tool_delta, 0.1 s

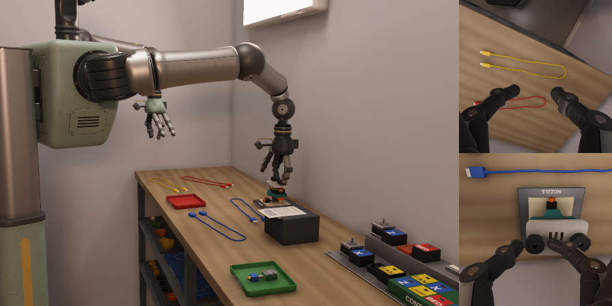R 178 323 1433, 0 100 0, -33 0 94, 30, tips 0 -25 145, 23 102 129, 0 23 146, -23 101 131. L -299 222 1757, 1 100 -1, -64 1 77, 39, tips 0 29 145, 23 -102 129, 0 -28 146, -23 -103 129. Base. Camera 431, 0 16 99, 100 -2 0

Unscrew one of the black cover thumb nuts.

R500500500500500556494t500504500i500499500m500496500r500502498 L500500500500500500501t500501500i500500500m500500500r500500500 B500500500
